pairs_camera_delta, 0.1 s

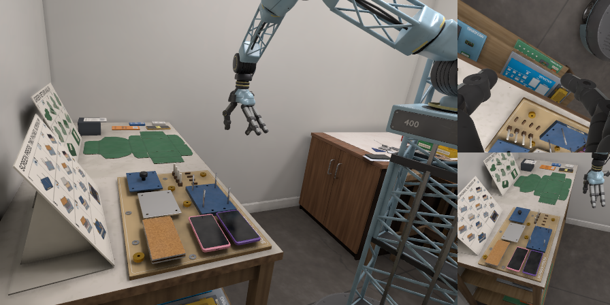R 45 -110 1246, -7 95 31, 79 25 -56, 87, tips 0 -62 176, 30 122 160, 0 48 178, -30 122 160. Camera 472, 9 -94 -32

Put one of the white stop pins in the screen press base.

position x=-18 y=+4 z=-15 rotation rx=+0.4 ry=-3.8 rz=-1.3 grip=-19 thumb thumb_x=+0 thumb_y=+10 thumb_z=+0 index index_x=+0 index_y=+3 index_z=-3 middle middle_x=+0 middle_y=-12 middle_z=+0 ring ring_x=+0 ring_y=+3 ring_z=-3
